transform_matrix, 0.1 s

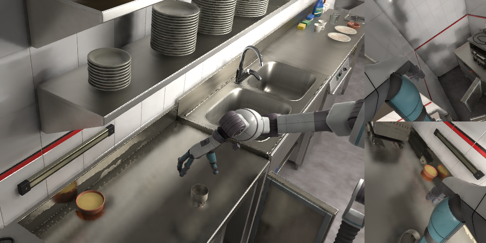R 419 -716 169, 0 2 -100, 64 -77 -2, 119, tips 21 -14 152, 30 130 154, 6 130 155. L 682 -130 928, 0 0 -100, -100 0 0, 119, tips 21 14 152, 30 -130 154, 6 -130 154. Camera 1590 -178 1262, -73 -40 -55, -53 84 9
right matrix: 0.772 0.635 -0.005 0.419 0.635 -0.772 0.021 -0.716 0.010 -0.019 -1.000 0.169; gripper: 0.119; thumb: 0.021 -0.014 0.152; index: 0.030 0.130 0.154; middle: 0.006 0.130 0.155
left matrix: 0.001 -1.000 -0.002 0.682 -1.000 -0.001 -0.002 -0.130 0.002 0.002 -1.000 0.928; gripper: 0.119; thumb: 0.021 0.014 0.152; index: 0.030 -0.130 0.154; middle: 0.006 -0.130 0.154

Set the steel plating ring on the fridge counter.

right matrix: 0.795 0.606 0.000 0.407 0.606 -0.795 0.008 -0.716 0.004 -0.007 -1.000 0.155
